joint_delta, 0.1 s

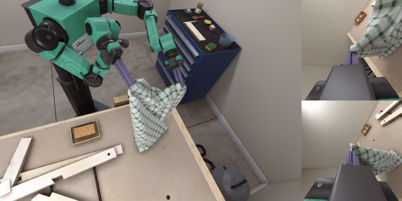R joints 35 -13 -22 129 -50 -104 93, 481 -230 479, 82 -45 -36, -40 0 -92, 2. L joints 86 38 -94 96 54 -25 -11, 652 -5 332, 65 -60 -46, -71 -26 -65, 2. Torso joints 922. Camera 630 -544 897, -11 56 -82, 91 39 14

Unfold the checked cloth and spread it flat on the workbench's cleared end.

R529504489471470485592498 L526508504486506517469498 T501
